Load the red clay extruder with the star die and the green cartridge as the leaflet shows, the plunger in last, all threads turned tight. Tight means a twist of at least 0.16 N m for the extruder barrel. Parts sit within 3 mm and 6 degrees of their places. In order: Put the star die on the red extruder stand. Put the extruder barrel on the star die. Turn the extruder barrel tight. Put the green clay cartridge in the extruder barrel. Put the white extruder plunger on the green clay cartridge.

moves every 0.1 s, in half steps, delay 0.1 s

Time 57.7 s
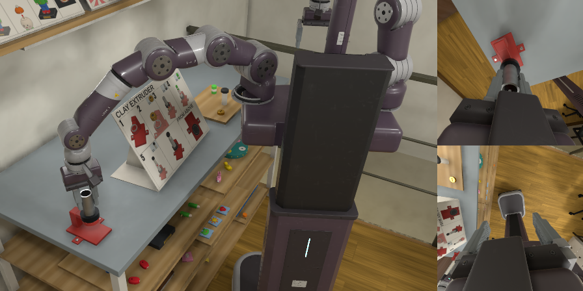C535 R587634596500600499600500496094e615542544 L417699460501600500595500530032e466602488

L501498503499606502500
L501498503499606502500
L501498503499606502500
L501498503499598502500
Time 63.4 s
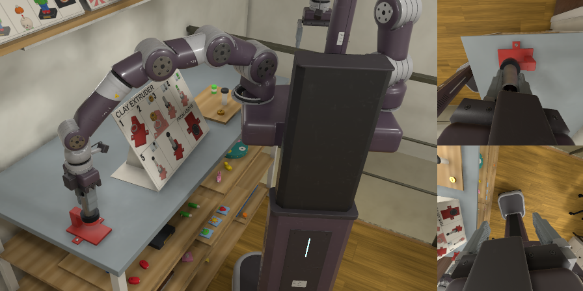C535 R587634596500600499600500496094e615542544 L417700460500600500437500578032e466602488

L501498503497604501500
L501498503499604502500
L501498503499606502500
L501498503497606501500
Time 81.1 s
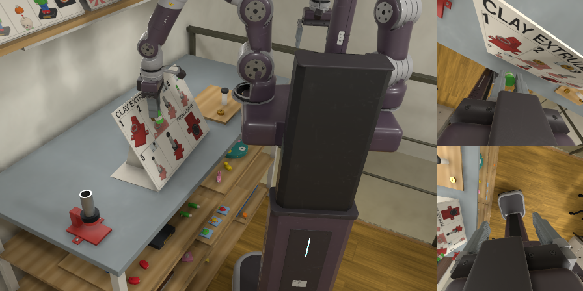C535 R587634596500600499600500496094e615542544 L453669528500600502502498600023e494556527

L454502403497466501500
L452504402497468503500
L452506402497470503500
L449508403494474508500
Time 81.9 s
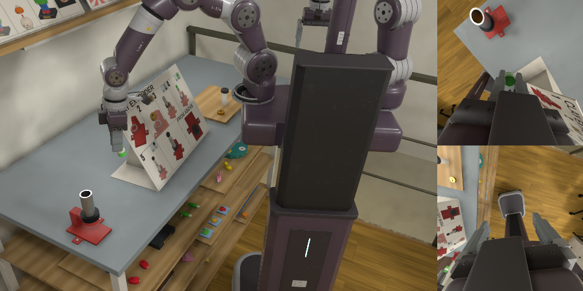C535 R587634596500600499600500496094e615542544 L431673486490599496462500593023e482567506

L446514404491484518500
L446514404491486516500
L449516408491486516500
L460514425492490514500
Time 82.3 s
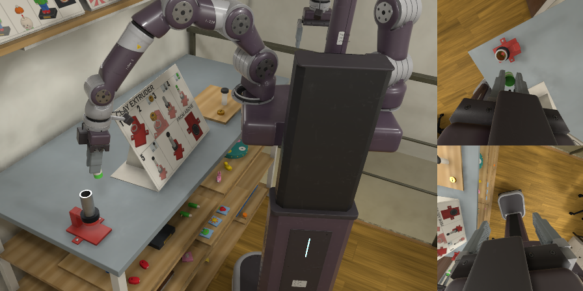C535 R587634596500600499600500496094e615542544 L419677465479597489452499588023e477576497

L472508447494494510500
L485502472495496507500
L495498491
hold
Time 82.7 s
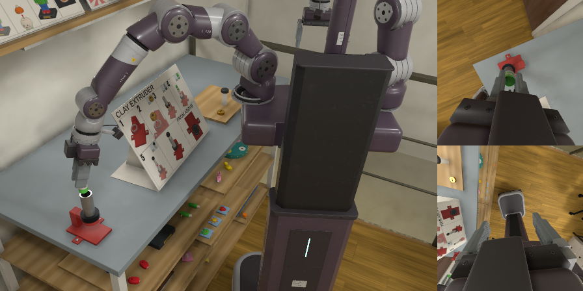C535 R587634596500600499600500496094e615542544 L415678458475596486449500586023e476580494

L500498500
hold
hold
hold
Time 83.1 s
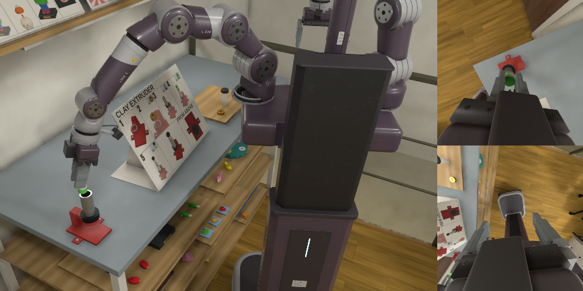C535 R587634596500600499600500496094e615542544 L414678457475596486449500586023e476580493

hold
L503498503
L504498506
hold
hold
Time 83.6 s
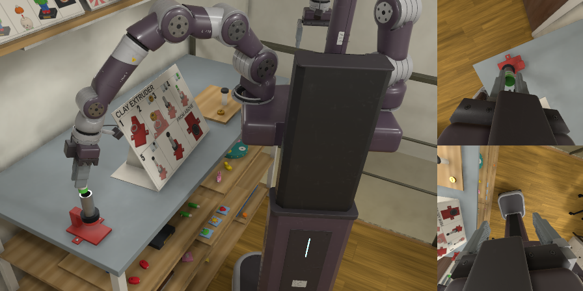C535 R587634596500600499600500496094e615542544 L415678458475596486449500586023e476580494

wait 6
L504498502
L506502502
L505506504501500503500
L505508504
L504508502
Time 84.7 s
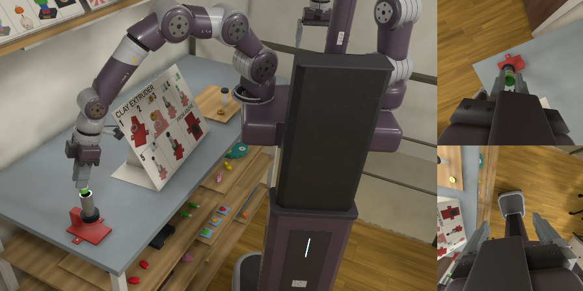C535 R587634596500600499600500496094e615542544 L415680458474596486449499586023e476580494

L504510502
L504510502
L504508502
L502508501
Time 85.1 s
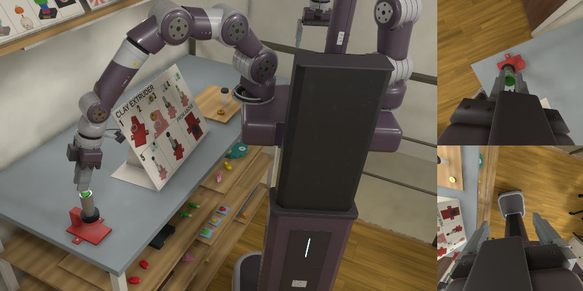C535 R587634596500600499600500496094e615542544 L416682459474596486449499586023e475581493

L502512501
L502510501
L502508501
L502508501
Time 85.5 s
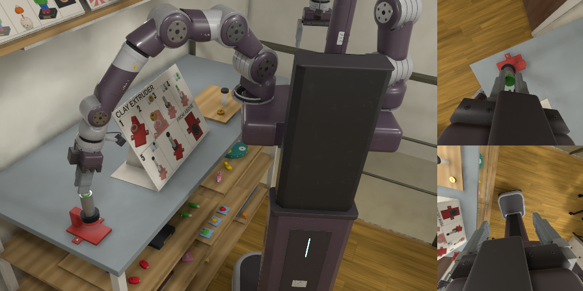C535 R587634596500600499600500496094e615542544 L416685459474596486449499586023e475583493

L502508501
L502508501
L502510501
L502508501
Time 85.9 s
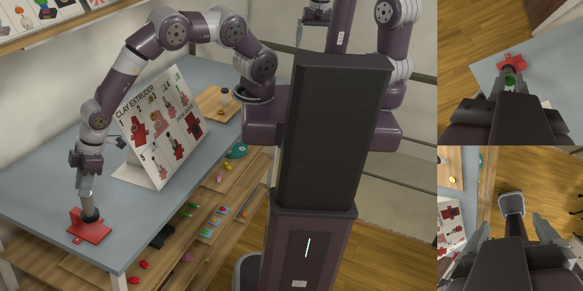C535 R587634596500600499600500496094e615542544 L416687459474596486449499586023e474585492

hold
L502498501
hold
hold
L502498501500500500517
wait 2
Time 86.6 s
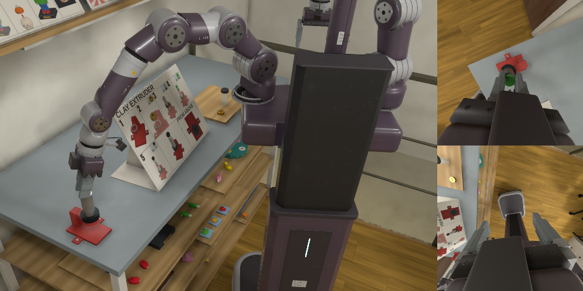C535 R587634596500600499600500496094e615542544 L416688459474596486449499586023e474585492

hold
hold
hold
L503490503
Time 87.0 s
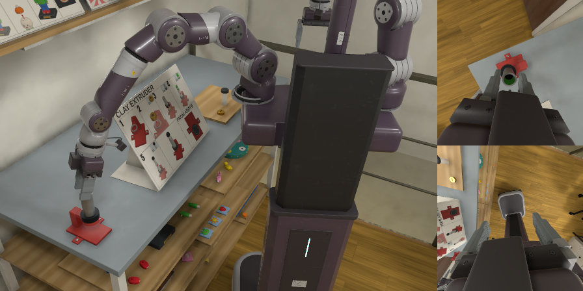C535 R587634596500600499600500496094e615542544 L415688459474596486449499586040e474585492

L505474509
L514460523502502496500
L532452554505506489500
L545452579509512484503
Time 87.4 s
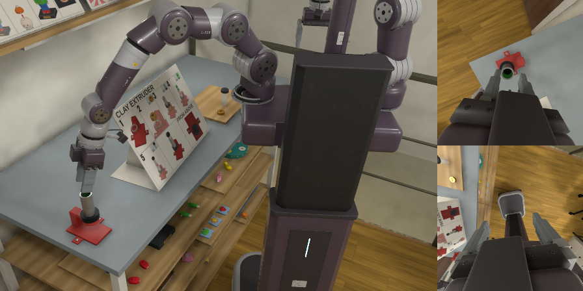C535 R587634596500600499600500496094e615542544 L419681464477597488451499587040e476578496

L550454590509514482500
L551456592508514480500
L552460593508516480500
L554464594508518480503
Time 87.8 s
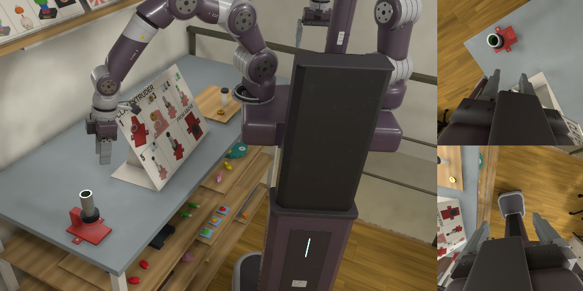C535 R587634596500600499600500496094e615542544 L429671484489599495461500592043e482566506

L554470594508520482500
L555476596507522483500
L554484596505524489500
L551490597502528496503
